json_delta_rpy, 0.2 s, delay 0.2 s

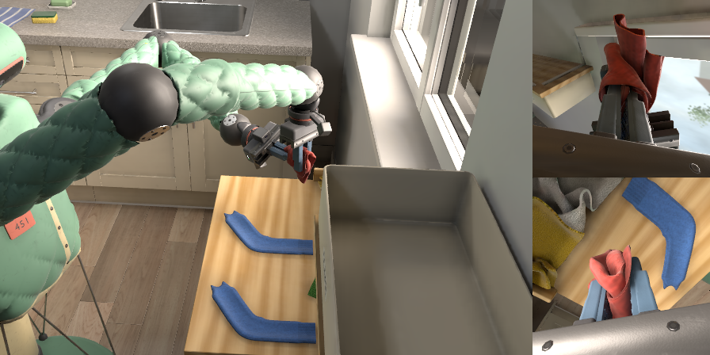R 665 363 206, 5 -2 -100, -47 -88 -1, 16. L 638 376 214, 89 -46 5, 41 82 40, 4. Camera 897 -750 933, -23 79 -56, 96 29 3

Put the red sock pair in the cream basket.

{"right": {"grip": 0.12}, "left": {"position": {"x": -1.4, "y": 0.1, "z": 0.1}, "rotation": {"roll": -1.7, "pitch": 1.1, "yaw": -0.1}, "grip": 0.16}}
